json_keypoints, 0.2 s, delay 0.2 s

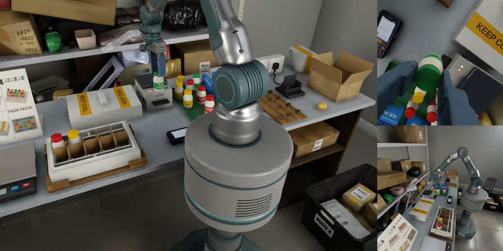R 538 180 239, 1 0 -100, 90 44 1, 37. Base. Camera -651 340 790, 79 -21 -58, -25 -97 1
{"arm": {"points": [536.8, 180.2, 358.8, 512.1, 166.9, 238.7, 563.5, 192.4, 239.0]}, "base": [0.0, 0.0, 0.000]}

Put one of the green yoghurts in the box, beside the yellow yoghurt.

{"arm": {"points": [481.3, 265.6, 358.7, 461.1, 252.7, 238.6, 502.9, 279.4, 238.9]}, "base": [0.1, 0.0, 0.000]}
